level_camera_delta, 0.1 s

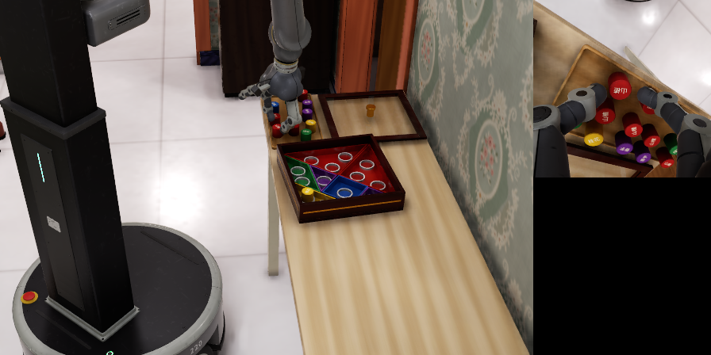R 31 1079 1688, -9 99 12, -59 -15 79, 35, tips 0 -30 175, 30 124 157, 0 28 178, -30 125 157. Base. Camera 1814, 0 60 80, 100 0 0

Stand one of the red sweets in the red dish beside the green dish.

R500510499500500500501t500500500i500500500m500500500r500500500 B500500500
